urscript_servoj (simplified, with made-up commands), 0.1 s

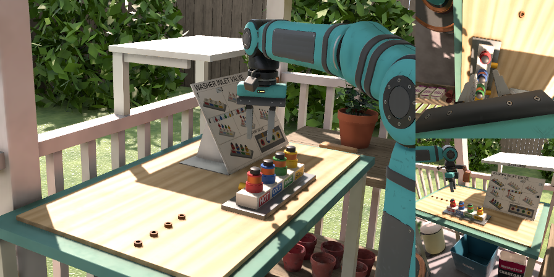R joints 12 -6 98 0 89 28, 579 -109 190, 0 1 -100, 65 76 0, 36. Base. Camera -384 609 517, 83 -49 -27, -51 -86 2
servoj([0.2108, -0.1113, 1.7103, 0.0057, 1.5455, 0.4923])
rq_move(171)
set_base([0.000, 0.000, 0.0000])

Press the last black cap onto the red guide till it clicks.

servoj([0.2521, -0.0715, 1.6037, 0.0047, 1.6152, 0.4525])
